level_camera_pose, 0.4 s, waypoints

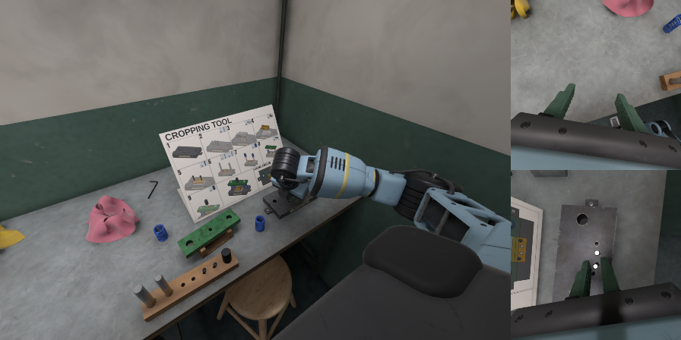R 132 501 468, 26 91 31, 78 -1 -63, 17. L -469 399 43, -5 89 46, 99 0 10, 68. Base. Head -32 39. Camera 545, 0 63 78, 100 0 0
R533625367526591531578499437017 L383600261495589546599500510068 B500500500 E500500

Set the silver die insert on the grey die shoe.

R533620368526591531578499438057
